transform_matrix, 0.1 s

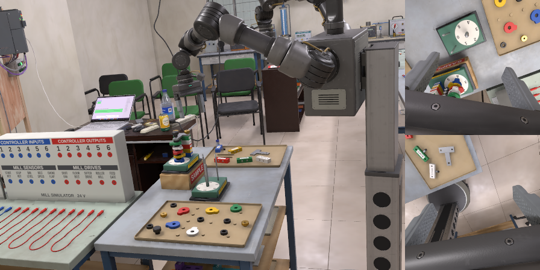R 469 -426 488, 0 0 -100, 0 -100 0, 110. L 574 213 358, -14 7 -99, 44 90 0, 91. Base. Camera -281 1692 746, 47 -84 -27, -88 -45 -12
right matrix: 1.000 0.000 0.000 0.469 0.000 -1.000 0.001 -0.426 0.000 -0.001 -1.000 0.488; gripper: 0.110
left matrix: -0.890 0.435 -0.136 0.574 0.430 0.900 0.066 0.213 0.152 0.000 -0.988 0.358; gripper: 0.091
base: 0.000 0.000 0.000

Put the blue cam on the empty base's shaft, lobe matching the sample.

right matrix: 1.000 0.000 0.000 0.469 0.000 -1.000 0.000 -0.425 0.000 0.000 -1.000 0.488
left matrix: -0.829 0.535 -0.162 0.571 0.525 0.845 0.100 0.251 0.190 -0.002 -0.982 0.319; gripper: 0.089
base: 0.000 0.000 0.001
